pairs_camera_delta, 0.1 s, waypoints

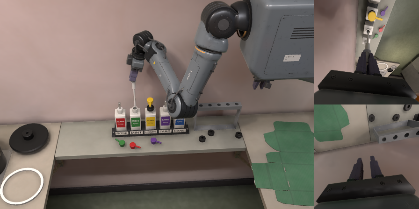R 504 -93 1576, -3 51 86, -100 4 -6, 24. L -114 -128 1479, -26 70 66, 7 70 -71, 10. Base. Camera 1336, 1 -71 -70

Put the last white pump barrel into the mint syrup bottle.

R: position x=+0 y=-1 z=+1 | L: position x=+0 y=+21 z=+21 rotation rx=+0.0 ry=+0.1 rz=+0.1 grip=-10 | base forward=+0 left=+1 turn_left=+0.0
